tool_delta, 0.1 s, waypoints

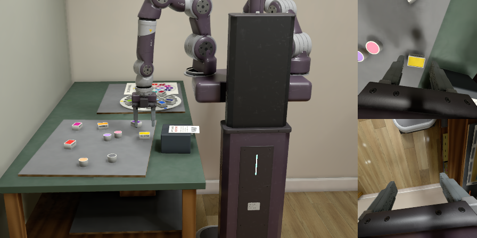R 295 560 2068, 0 100 0, -100 0 -4, 94. L -137 568 1624, -1 100 1, 100 1 6, 56. Base. Camera 637, 0 32 95, 100 0 0

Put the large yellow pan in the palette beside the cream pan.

R499500500 L487500515500499499501 B500500500
